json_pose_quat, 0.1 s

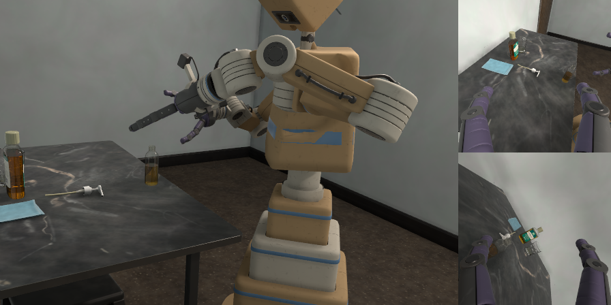R 380 89 191, 52 85 -2, 45 -26 85, 126, tips 0 -74 146, 0 74 147. L 302 433 258, 77 -40 -50, -39 -91 13, 126, tips 0 75 146, 0 -74 147. Camera -30 1351 460, 19 -95 -27, -98 -21 6
{"right": {"position": [0.380, 0.089, 0.191], "rotation": [0.000, -0.374, -0.607, -0.702], "gripper": 0.126, "thumb": [0.000, -0.074, 0.146], "index": [0.000, 0.074, 0.147]}, "left": {"position": [0.302, 0.433, 0.258], "rotation": [0.155, 0.853, -0.144, 0.477], "gripper": 0.126, "thumb": [0.000, 0.075, 0.146], "index": [0.000, -0.074, 0.147]}}

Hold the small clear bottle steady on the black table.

{"right": {"position": [0.377, 0.087, 0.156], "rotation": [0.111, -0.511, -0.528, -0.669]}, "left": {"rotation": [0.154, 0.853, -0.144, 0.477]}}
